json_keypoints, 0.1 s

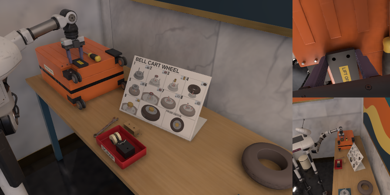R 833 114 229, 0 0 -100, 88 -47 0, 55. Base. Camera -142 -635 745, 79 28 -55, 33 -94 0
{"arm": {"points": [833.6, 114.2, 349.2, 799.9, 131.6, 229.3, 866.2, 96.0, 229.2]}, "base": [0.0, 0.0, 0.000]}

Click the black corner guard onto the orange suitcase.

{"arm": {"points": [818.8, 118.6, 366.2, 789.6, 133.7, 246.3, 847.1, 102.8, 246.2]}, "base": [0.1, 0.0, 0.000]}
